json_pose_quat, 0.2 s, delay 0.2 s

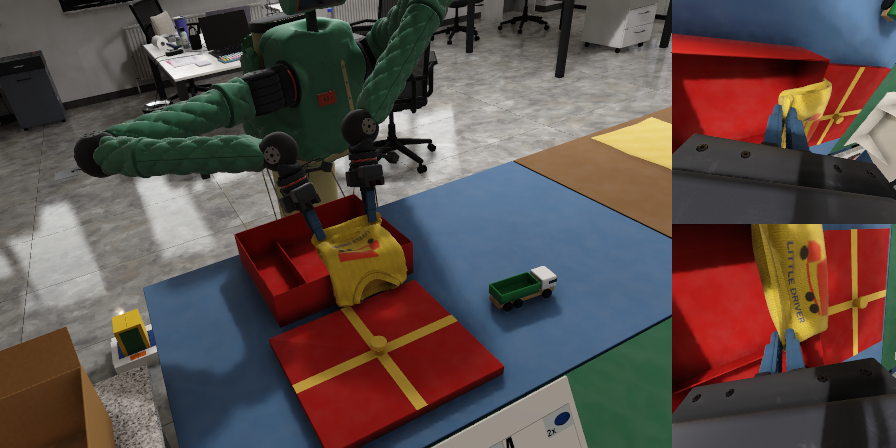R 675 -484 136, 45 7 -89, 88 -19 43, 7. L 705 -352 137, 36 -24 -90, 87 -26 42, 7. Camera 1487 -993 761, -70 48 -53, 62 78 -10
{"right": {"position": [0.675, -0.484, 0.136], "rotation": [0.123, 0.745, 0.624, 0.201], "gripper": 0.007}, "left": {"position": [0.705, -0.352, 0.137], "rotation": [0.207, 0.791, 0.571, 0.077], "gripper": 0.007}}

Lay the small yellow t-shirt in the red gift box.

{"right": {"position": [0.662, -0.481, 0.119]}, "left": {"position": [0.693, -0.350, 0.120], "rotation": [0.194, 0.809, 0.549, 0.074], "gripper": 0.005}}
